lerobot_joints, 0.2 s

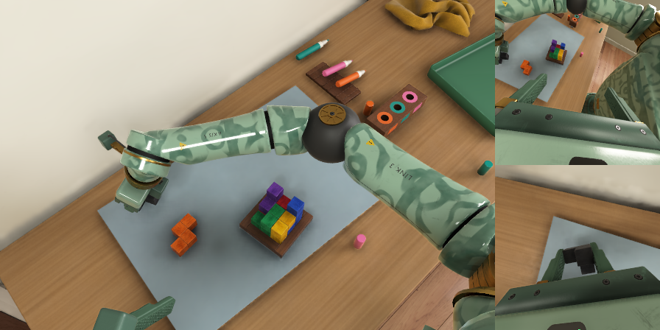R joints 93 22 -91 64 -127 78 11, 684 -150 68, 34 7 -94, 20 -98 -1, 48. L joints 84 29 -39 122 -105 104 -30, 357 20 347, -12 -73 -67, -99 7 11, 110. Torso joints 278. Base. Camera 266 57 848, 30 -42 -86, -83 -55 -2
{"right_j1.pos": 92.9, "right_j2.pos": 22.3, "right_j3.pos": -91.5, "right_j4.pos": 63.5, "right_j5.pos": -126.7, "right_j6.pos": 77.8, "right_j7.pos": 11.2, "right_grip.pos": 43, "left_j1.pos": 84.3, "left_j2.pos": 28.9, "left_j3.pos": -38.8, "left_j4.pos": 122.1, "left_j5.pos": -104.6, "left_j6.pos": 104.1, "left_j7.pos": -30.0, "left_grip.pos": 100, "t1.pos": 278.1, "forward.pos": 0.0, "left.pos": 0.0, "turn_left.pos": 0.0}

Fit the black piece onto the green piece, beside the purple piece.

{"right_j1.pos": 93.5, "right_j2.pos": 22.9, "right_j3.pos": -91.5, "right_j4.pos": 64.3, "right_j5.pos": -126.4, "right_j6.pos": 78.5, "right_j7.pos": 10.8, "right_grip.pos": 41, "left_j1.pos": 84.3, "left_j2.pos": 29.0, "left_j3.pos": -38.8, "left_j4.pos": 122.1, "left_j5.pos": -104.6, "left_j6.pos": 104.1, "left_j7.pos": -30.1, "left_grip.pos": 100, "t1.pos": 278.1, "forward.pos": -0.1, "left.pos": 0.0, "turn_left.pos": 0.0}
